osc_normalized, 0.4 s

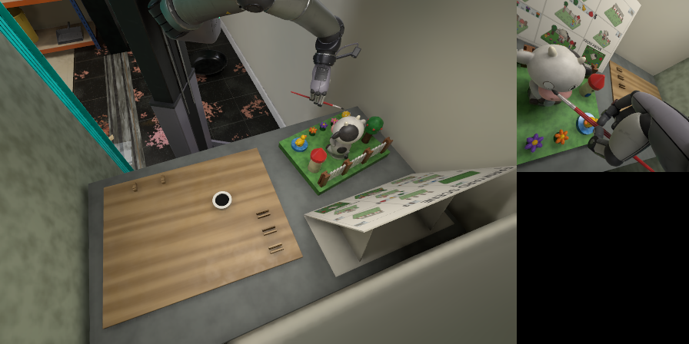R 497 -167 174, 8 9 -99, -11 -99 -10, 0, tips 15 30 90, 16 44 92, 5 38 54, -8 36 48. Base. Camera 411 -794 702, -9 53 -84, 98 19 1

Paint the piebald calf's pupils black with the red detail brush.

[0.115, 0.157, -0.135, 0.013, -0.042, -0.430, 1.00, 0.000, 0.000, 0.000, 0.000, 0.000, 0.000, 0.000, 0.000, 0.000, 0.000, 0.000, 0.000, 0.000, 0.000, 0.000]
